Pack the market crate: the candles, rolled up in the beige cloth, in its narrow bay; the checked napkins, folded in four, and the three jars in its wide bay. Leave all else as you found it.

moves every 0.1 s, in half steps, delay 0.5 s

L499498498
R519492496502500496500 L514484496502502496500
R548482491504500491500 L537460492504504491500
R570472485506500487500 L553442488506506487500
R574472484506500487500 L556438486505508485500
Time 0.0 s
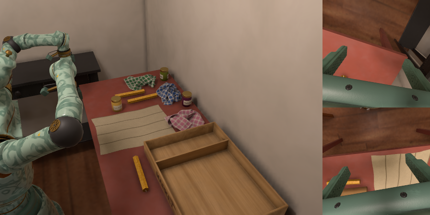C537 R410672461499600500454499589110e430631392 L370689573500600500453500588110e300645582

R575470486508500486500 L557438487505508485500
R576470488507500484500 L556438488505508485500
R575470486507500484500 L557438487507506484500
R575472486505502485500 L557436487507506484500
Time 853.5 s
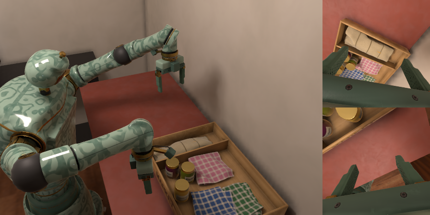C537 R488684389507600500509499400074e422627352 L510655490506599491581500558106e456636530

done
